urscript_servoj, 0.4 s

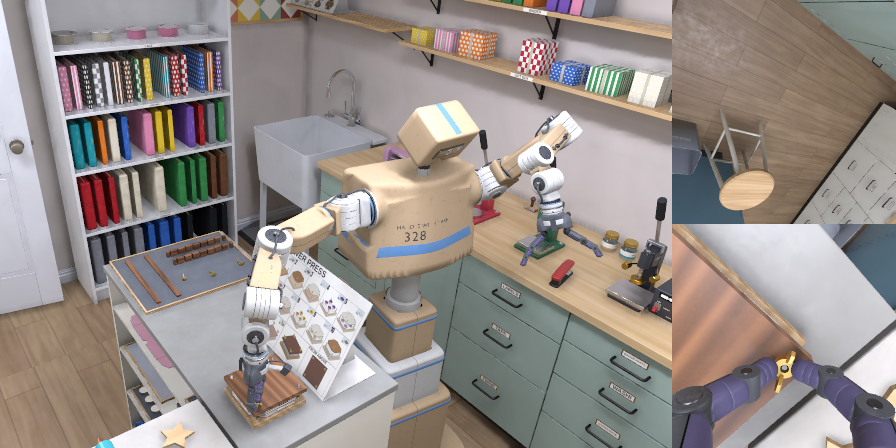R joints 101 72 -114 51 -81 11 109, 305 -666 937, 0 0 -100, 77 -64 0, 9, tips 0 -13 145, 0 13 145. L joints 148 22 -116 113 -71 22 37, 419 205 1193, 41 7 -91, 68 63 36, 126, tips 0 101 127, 0 -100 130. Torso joints 546. Base. Camera 1305 -1050 2031, -76 44 -48, 48 88 5
servoj([1.7697, 1.2627, -1.9952, 0.8974, -1.4080, 0.1954, 1.9023]) # right
rq_move(237) # right
set_thumb([0.000, -0.013, 0.145]) # right
set_index([0.000, 0.013, 0.145]) # right
servoj([2.5748, 0.3790, -2.0243, 1.9704, -1.2366, 0.3865, 0.6404]) # left
rq_move(0) # left
set_thumb([0.000, 0.101, 0.127]) # left
set_index([0.000, -0.100, 0.130]) # left
set_torso([0.546])
set_base([0.000, 0.000, 0.0000])

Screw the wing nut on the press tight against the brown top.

servoj([1.7096, 1.2566, -1.9084, 0.8566, -1.4291, 0.1735, 2.7840]) # right
rq_move(255) # right
set_thumb([0.000, 0.003, 0.138]) # right
set_index([0.000, -0.010, 0.134]) # right
servoj([2.5709, 0.3772, -2.0243, 1.9718, -1.2354, 0.3825, 0.6436]) # left
set_thumb([0.000, 0.101, 0.126]) # left
set_index([0.000, -0.102, 0.129]) # left
set_torso([0.548])
set_base([0.000, 0.000, 0.0005])
